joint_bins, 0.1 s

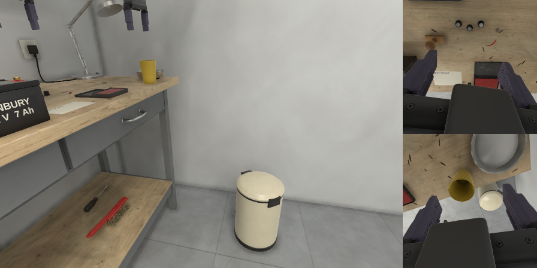R joints 100 78 -120 118 -71 -7 128, 356 -414 1138, 0 0 -100, 0 -100 0, 94. L joints 23 -10 -29 89 7 -114 24, 491 -1 1131, 0 0 -100, 0 -100 0, 94. Torso joints 673. Base. Camera -336 431 1052, 39 -84 -39, -91 -41 -3

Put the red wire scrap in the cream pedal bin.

128 128 128 128 128 128 129 255 128 128 128 129 128 128 128 255 128 137 116 121
